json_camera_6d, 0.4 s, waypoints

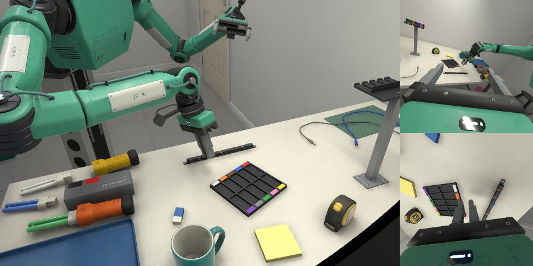R 22 54 784, 32 87 36, -56 -13 82, 12. L 113 -359 1041, -15 60 -79, -98 -19 4, 110. Camera 542, -6 -84 -54
{"right": {"position": [0.022, 0.054, 0.784], "rotation": [-0.763, 0.466, -0.448, -0.561, -0.133, 0.817], "gripper": 0.012}, "left": {"position": [0.113, -0.359, 1.041], "rotation": [0.130, -0.777, -0.616, -0.980, -0.195, 0.039], "gripper": 0.110}}

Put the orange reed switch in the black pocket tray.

{"right": {"position": [-0.022, 0.032, 0.842], "rotation": [-0.187, 0.473, -0.861, -0.921, 0.222, 0.321], "gripper": 0.012}, "left": {"position": [0.114, -0.358, 1.041], "rotation": [0.129, -0.778, -0.615, -0.980, -0.194, 0.039], "gripper": 0.110}}
